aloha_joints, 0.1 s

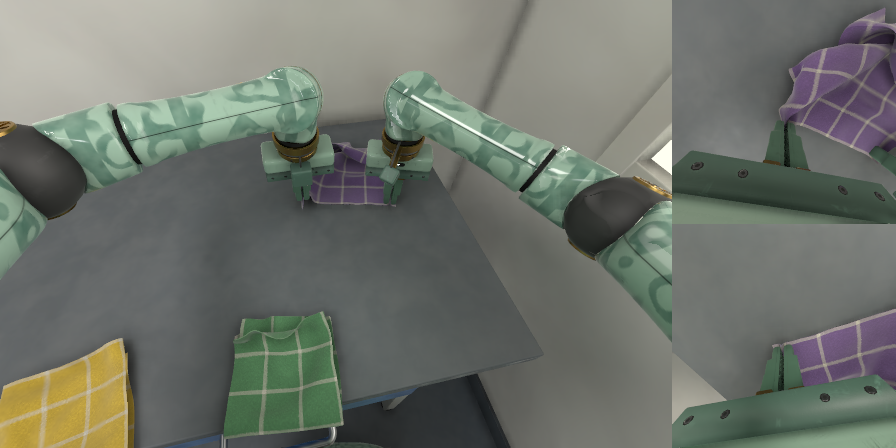R joints 76 17 -68 69 104 -117 -86, 579 -111 874, 1 0 -100, 13 99 0, 3. L joints 89 16 -87 80 105 -105 109, 562 64 904, 14 3 -99, 21 -98 0, 3. Torso joints 296. Base. Head 0 52. Camera 158 0 1324, 62 0 -79, 0 -100 0
[1.548, 0.287, -1.513, 1.399, 1.839, -1.834, 1.900, 0.03, 1.333, 0.292, -1.192, 1.212, 1.808, -2.040, -1.505, 0.03, 0.296, 0.000, 0.000, 0.000, -0.002, 0.908]

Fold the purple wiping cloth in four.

[1.567, 0.295, -1.510, 1.410, 1.864, -1.850, 1.908, 0.05, 1.356, 0.302, -1.193, 1.240, 1.838, -2.065, -1.474, 0.05, 0.296, 0.000, 0.000, 0.000, -0.001, 0.908]
